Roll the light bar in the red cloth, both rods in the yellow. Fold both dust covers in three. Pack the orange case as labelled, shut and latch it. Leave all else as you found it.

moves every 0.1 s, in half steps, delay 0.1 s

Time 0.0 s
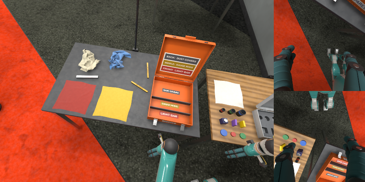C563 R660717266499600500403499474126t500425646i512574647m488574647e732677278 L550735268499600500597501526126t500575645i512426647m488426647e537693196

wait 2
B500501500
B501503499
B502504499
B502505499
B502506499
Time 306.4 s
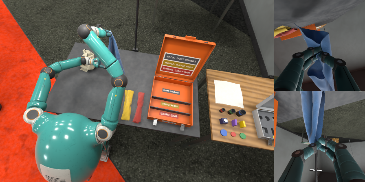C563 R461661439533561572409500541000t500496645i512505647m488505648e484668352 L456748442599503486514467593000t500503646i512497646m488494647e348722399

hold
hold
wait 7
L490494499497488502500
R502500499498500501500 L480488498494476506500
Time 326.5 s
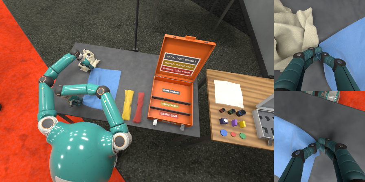C563 R396775363526597504406526478000t500496645i512505646m488505648e455709354 L411770448533594510580478443000t500501645i512498645m488494647e350722380

hold
hold
R499502494499498498500
R496506489498496497500
R493508485498496497500
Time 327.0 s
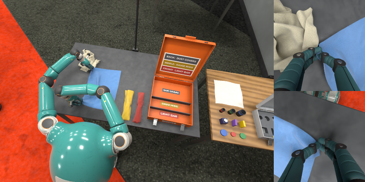C563 R396775362526596504406527477000t500496645i512505646m488505648e455709354 L411770449533594510580478444000t500501645i512498645m488494647e350722380

R493506485498496497500e484500493
R497504490e491492494
Re496496498
hold
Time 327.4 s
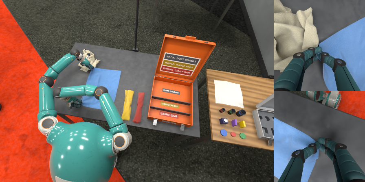C563 R395776360528596504407528475000t500496645i512505646m488505648e452709353 L411770448533594510580478444000t500501645i512498645m488494647e350723381

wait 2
R499500498m500486493
Rt500507495i500496497m500493495
R497500499t500494499i500507500m500506498
Rt500484500i500514500m500514498
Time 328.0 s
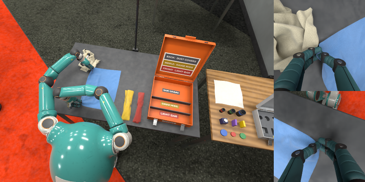C563 R395776359528596504407528475000t500495645i512505646m488505648e453709353 L411770449533594510580478444000t500501645i512498645m488494647e350723380

R499500498502500499500t500483501i500515501m500515500
hold
R500500500t500495500i500505500m500505500
hold
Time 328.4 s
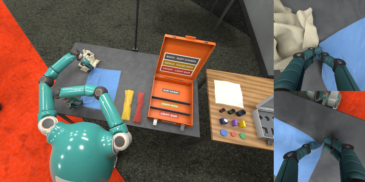C563 R395776359529596504407529475024t500479646i512520647m488520647e452709353 L411770449533594510580478444000t500501645i512498645m488494647e350723380

Rt500501500
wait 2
R495486499500500504500
R490474499500500512500
R491466501502500515500
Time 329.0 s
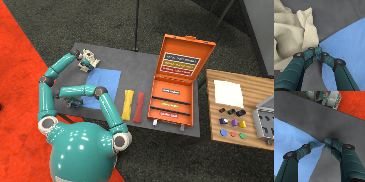C563 R394775359527596504407528475024t500479645i512520646m488520646e452708353 L411770449533594510580478444000t500501645i512498645m488494647e350723380

R498464504502500515500
R506460506501498513500
R517458509500496512500
R525456511499494510500
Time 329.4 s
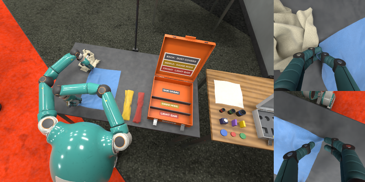C563 R393767360517598505405518475024t500479645i512520646m488520646e458704354 L411770449533594510580478444000t500501645i512498645m488494647e350723380

R529456513499494510500
R532454514499494510500e551472507
R529456513499494510500
R519472507
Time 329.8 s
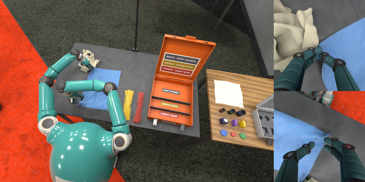C563 R400756363508600506405509470024t500479645i512520646m488520646e471698357 L411770449533594510580478444000t500501645i512498645m488494647e350722380

hold
hold
hold
hold
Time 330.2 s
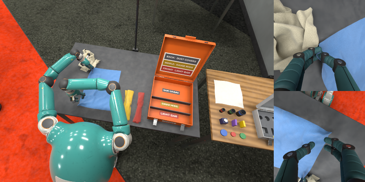C563 R401754363506600505405508469024t500479645i512520646m488520646e473697357 L411770449533594510580478444000t500501645i512498645m488494647e350723380

R528502523500496500500t500499500
R556502546499492503500
R572502557498492504500
R571502555498490504500
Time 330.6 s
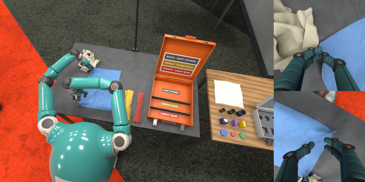C563 R407755368506600506406507466025t500479646i512520646m488520646e478699359 L411770448533594510580478444000t500501645i512498645m488494647e350722380

R570502554499490503500
R569502552499490503500e562508502
R569504552498492501500e557504498
R568504555498492501500
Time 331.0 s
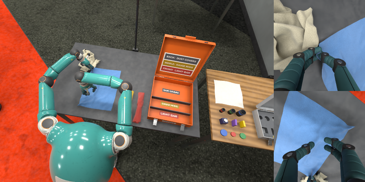C563 R422755380503600505409504459025t500478646i512520646m488520646e493702360 L411770448533594510580478444000t500501645i512498645m488494647e350722380

R569504556499490503500
R569504556499490503500
R570508558498492501500
R571510563498494501500
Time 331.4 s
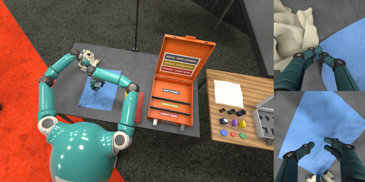C563 R438756393500600504412502453025t500478646i512520646m488520646e507706359 L411770449533594510580478444000t500501645i512498645m488494647e350722380

R570512565498496501500
R570514565500496500500e521508497
R570516565499494498500
R570514565500494500500
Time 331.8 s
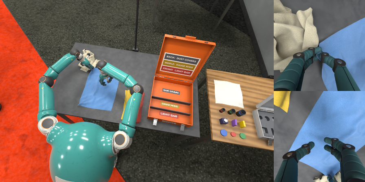C563 R452758406500600502414501450025t500478646i512520646m488520646e511708359 L411770449533594510580478444000t500501645i512498645m488494647e350722380

R572516564498494501500
R573516566
R570516565500494500500
R567514565500494500500
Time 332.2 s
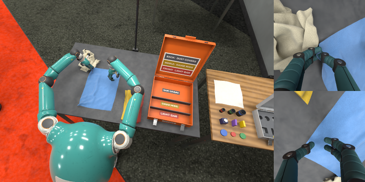C563 R467762420500600501416500446025t500478646i512520646m488520646e512711359 L411770449533594510580478444000t500501645i512498645m488494647e350722380

R561512559500496500500
R553512552500496500500
R544510541500496500500
R523506523
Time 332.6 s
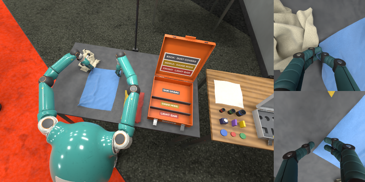C563 R481764433499600500418499443025t500478646i512520646m488520646e504715362 L411770449533594510580478444000t500501645i512498645m488494647e350722380

hold
hold
hold
hold
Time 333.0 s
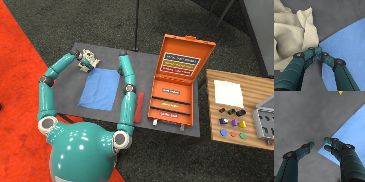C563 R484765435500600500418500442025t500478646i512520646m488520646e499715363 L411770448533594510580478444000t500501645i512498645m488494647e350722380

L504500500 B501502500
L510500497 B501505500
L515500493 B501507500
L518502491 B502509501
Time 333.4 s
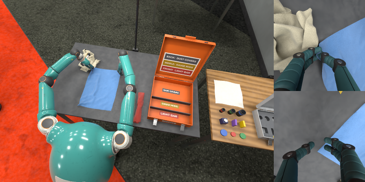C563 R484765436500600500418500443025t500478646i512520646m488520646e498715363 L412770449533594510580478444000t500501645i512498645m488494647e350722381

L524500490 B503511501
L527500491 B503513501
L529500490 B503514500
L529500490 B504515500
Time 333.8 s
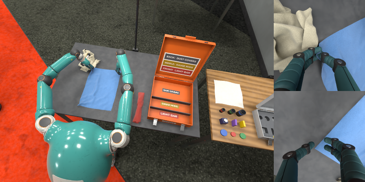C563 R479765438500600500418500442025t500478646i512520646m488520646e494715365 L412770448533594510580478444000t500501645i512498645m488494647e347722383

L530500489 B504515501
L529500490 B503514501
L526500489e511492503 B503513501
L524498490 B503512500
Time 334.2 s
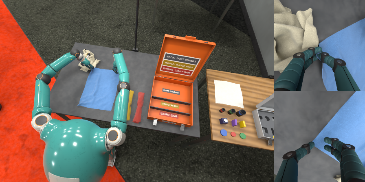C563 R472765441500600500418500442025t500478646i512520646m488520646e488715368 L411771449533594510580478444000t500501645i512498645m488494647e343722386

L521498492 B502510500
L515502493 B501507500
L510500497 B501505501
R502498499
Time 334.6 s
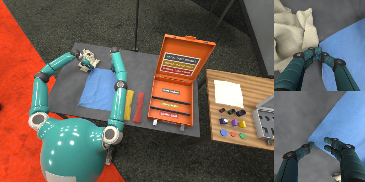C563 R468765442500600500418500442025t500478646i512520646m488520646e483715369 L411770448533594510580478444000t500501645i512498645m488494647e340721388

L502500499
hold
hold
hold
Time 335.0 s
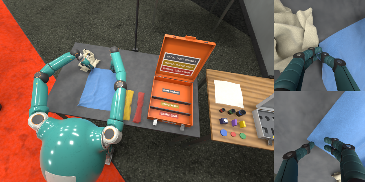C563 R467765442500600500419500442025t500478646i512520646m488520646e483715370 L411770448533594510580478444000t500501645i512498645m488494647e340721388

hold
R506514506503498501500
R512526509504496502500
R515532510505494504500
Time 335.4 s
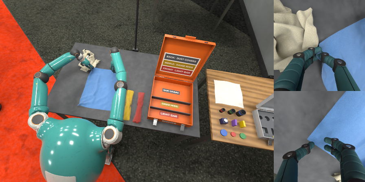C563 R469768443499600502419500441025t500478646i512520646m488520646e484717370 L411770448533594510580478444000t500501645i512498645m488494647e340721388

R512530509505494504500
R510528508504496502500
R506524506
R502522503
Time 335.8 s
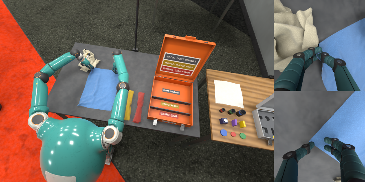C563 R470773445497600504421500438025t500478646i512520646m488520646e487719369 L411770448533594510580478444000t500501645i512498645m488494647e340721388

R499520503
hold
R500504500
hold
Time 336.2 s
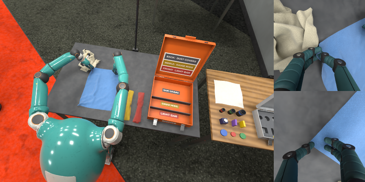C563 R470776445497600504421500438025t500478646i512520646m488520646e486721370 L411770448533594510580478444000t500501645i512498645m488494647e340721388

hold
R500502500
R500504500
R500506500
R500506500
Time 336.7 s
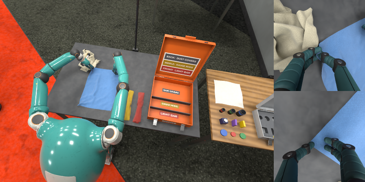C563 R471777445497600504421500438025t500478646i512520646m488520646e487722370 L411770448533594510580478444000t500501645i512498645m488494647e340721388

R500506500
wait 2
Rt500505500i500496500m500496500
hold
Ri500496500m500496500
R500506500t500504500i500496500m500496500
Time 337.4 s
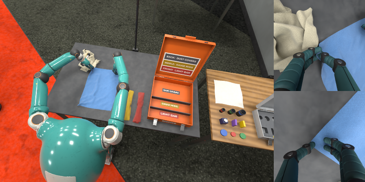C563 R471777446497600504421500438018t500482645i512517646m488517646e487722370 L411770448533594510580478444000t500501645i512498645m488494647e340721388

Rt500504500i500496500m500496500
Rt500504500i500496500m500496500
Rt500504500i500496500m500496500
Rt500504500i500496500m500496500
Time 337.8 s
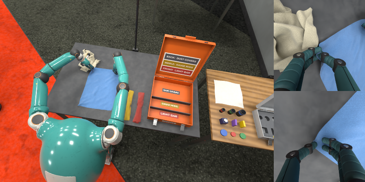C563 R470777446497600504421500438009t500487645i512513646m488513646e487722370 L411770448533594510580478444000t500501645i512498645m488494647e340721388

R500508500m500496500
Rt500503500i500496500m500496500
R500506500t500503501m500495500
Rt500503501i500497501m500495500
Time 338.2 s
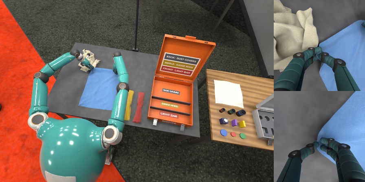C563 R470777445497600504421500438001t500491645i512510646m488509646e487722370 L411770448533594510580478444000t500501645i512498645m488494647e340721388

Rt500503501i500497501m500495500
Rt500504500i500496500m500495500
Rt500505500i500495500m500495500
Rt500505500i500495500
Ri500495500
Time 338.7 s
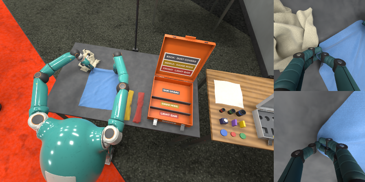C563 R470777445497600504421500438000t500496646i512505647m488503647e487722370 L411770448533594510580478444000t500501645i512498645m488494647e340721388

Rt500501500i500499500
Rt500512494i500491496m500489495
R503508501t500522487i500483491m500480490
R503506501t500528480i500478487m500476485
Rt500526482m500477486
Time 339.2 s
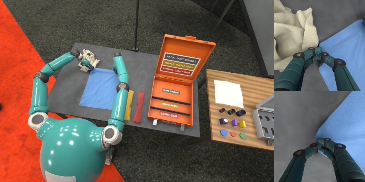C563 R470777446497600504421500438000t500500645i512502646m488501647e487722370 L411770448533594510580478444000t500501645i512498645m488494647e340721388

hold
R500504500i500481489
R500506500
hold
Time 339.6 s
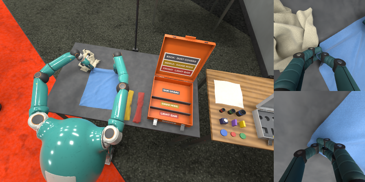C563 R470777445497600504421500438000t500502643i512500645m488498645e486722370 L411770448533594510580478444000t500501645i512498645m488494647e340721388

hold
Rt500523484m500481488
R501506502
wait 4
Rt500522484
hold
R503506501
hold
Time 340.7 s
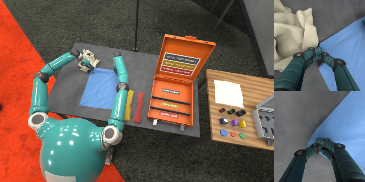C563 R470778445497600504421500438000t500503643i512500644m488497645e486722370 L411770448533594510580478444000t500501645i512498645m488494647e340721388

hold
R503500501 L504500500
R503496501 L511500498
R501492502 L513500499
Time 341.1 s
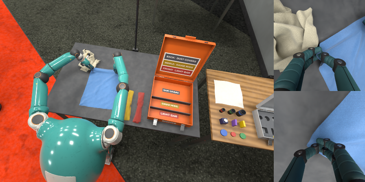C563 R470778445497600504421500438000t500503643i512500644m488497645e486722370 L412770448533594510580478444000t500501645i512498645m488494647e340721388

R500490500 L513500499
R497492499
hold
R500500500 L500500500
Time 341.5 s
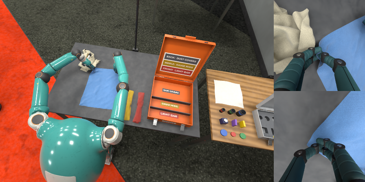C563 R471776446497600504421500438000t500503643i512500644m488497645e486721370 L414770448533594510580478444000t500501645i512498645m488494647e342721389

Rt500492502i500504502m500507501
hold
Ri500504502m500506502
Rt500500499i500499499m500501500
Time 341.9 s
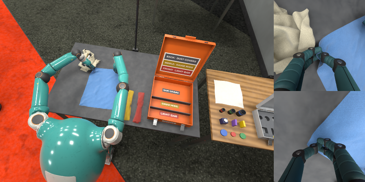C563 R471776446497600504421500438000t500499642i512502645m488500645e486721370 L414770448533594510580478444000t500501645i512498645m488494647e342721389

hold
Rt500496501i500502500m500503501
Ri500502501m500504501
hold
Rt500496501i500502501m500504502
R499498503498500501500t500494501i500505501m500507502
R498498504497500502500t500485502i500513502m500515503
R495498503495500503500t500475503i500521503m500521503
Rt500472504i500525503m500527504
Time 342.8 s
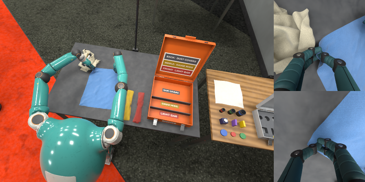C563 R471776446496600503421499438000t500498641i512503645m488501644e483721370 L414770448533594510580478444000t500501645i512498645m488494647e342721389

R497498499t500483501i500516501m500518501e459500502
Rt500493500i500508500e469500500
Rt500499500i500502499m500503499e481500500
Rt500501500
